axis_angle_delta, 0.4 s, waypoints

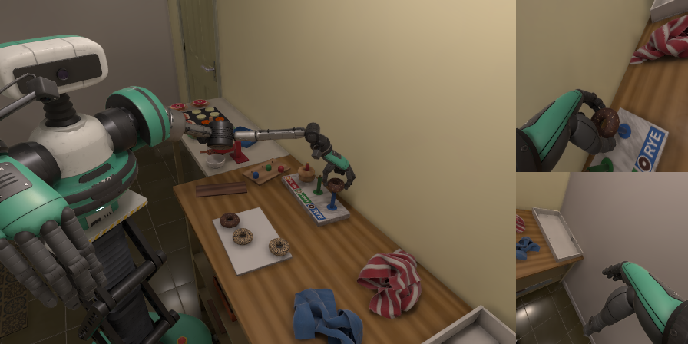R 448 -262 537, 0 0 -100, 100 0 0, 96, tips 15 -12 123, 21 106 124, 4 106 125, -13 107 122, -28 104 102. L 515 624 140, 0 1 -100, -93 -37 0, 59, tips 16 -11 125, 23 -84 126, 6 -85 125, -10 -42 59, -22 -41 54. Base. Camera 785 -367 841, -44 71 -55, 85 53 0

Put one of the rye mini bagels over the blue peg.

right position: 0.0 0.0 0.0
left position: -0.2 -0.3 -1.6; rotation: 0.98 0.18 0.02 0.5; gripper: 4.3; thumb: 0.0 -0.5 0.0; index: 0.0 0.1 0.0; middle: 0.0 0.4 0.0; ring: 0.0 0.0 0.1; little: 0.1 0.1 0.1
base: 0.0 0.0 0.0
